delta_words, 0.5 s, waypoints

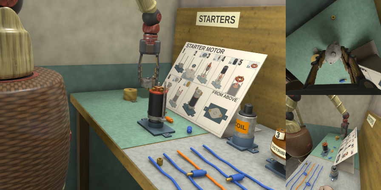R 38 260 1198, 0 100 0, 100 0 -1, 56. Camera 347, 2 27 96, 100 -6 0

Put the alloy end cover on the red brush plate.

R left 38 up 96 near 161 tipnear 1 ccw 20 close 8
